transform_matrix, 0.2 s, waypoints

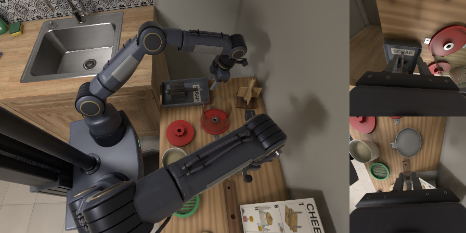R 538 -166 259, 0 0 -100, 99 -17 0, 21. L 572 246 112, -35 6 -94, -15 -99 -1, 52. Base. Camera 373 -289 886, -1 46 -89, 97 -20 -11
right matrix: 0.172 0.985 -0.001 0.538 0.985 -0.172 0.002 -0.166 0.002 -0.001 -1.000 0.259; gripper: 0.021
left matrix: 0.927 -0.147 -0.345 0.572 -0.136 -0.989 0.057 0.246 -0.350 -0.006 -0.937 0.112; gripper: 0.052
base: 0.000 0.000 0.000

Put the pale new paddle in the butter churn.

right matrix: 0.182 0.983 -0.004 0.538 0.983 -0.182 0.003 -0.166 0.002 -0.004 -1.000 0.259; gripper: 0.000
left matrix: 0.995 -0.097 0.004 0.649 -0.097 -0.995 0.003 0.207 0.004 -0.003 -1.000 0.177
base: 0.000 0.001 -0.001
